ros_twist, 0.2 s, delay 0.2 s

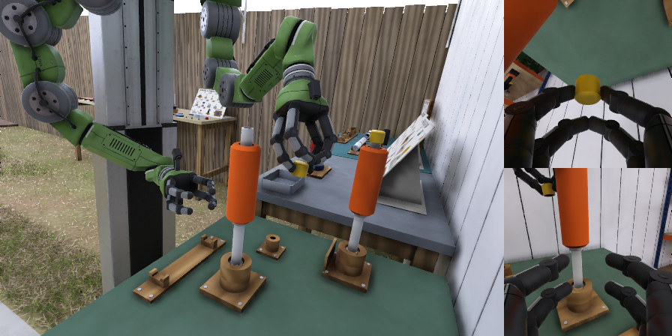R 404 -134 157, 98 -21 1, -21 -98 0, 38, tips 18 -27 147, 18 27 146, -18 27 146, -18 -27 146. L 630 -90 295, 44 -35 -83, 46 88 -12, 20, tips 19 17 145, 18 -19 146, -18 -4 141, -18 6 141. Base. Camera 853 -514 418, -60 74 -29, 76 65 9

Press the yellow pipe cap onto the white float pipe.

right_twist: {linear: {x: 0.000, y: 0.000, z: 0.000}, angular: {x: 0.00, y: 0.00, z: 0.00}}
right_gripper: {position: 0.038}
right_thumb: {thumb_x: 0.000, thumb_y: 0.000, thumb_z: 0.000}
right_index: {index_x: 0.000, index_y: 0.000, index_z: 0.000}
right_middle: {middle_x: 0.000, middle_y: 0.000, middle_z: 0.000}
right_ring: {ring_x: 0.000, ring_y: 0.000, ring_z: 0.000}
left_twist: {linear: {x: -0.161, y: -0.079, z: 0.136}, angular: {x: 0.20, y: -0.14, z: 0.15}}
left_gripper: {position: 0.006}
left_thumb: {thumb_x: 0.000, thumb_y: 0.000, thumb_z: 0.000}
left_index: {index_x: 0.000, index_y: 0.000, index_z: 0.000}
left_middle: {middle_x: 0.000, middle_y: 0.000, middle_z: 0.000}
left_ring: {ring_x: 0.000, ring_y: 0.000, ring_z: 0.000}
cmd_vel: {linear: {x: 0.000, y: 0.000}, angular: {z: 0.00}}
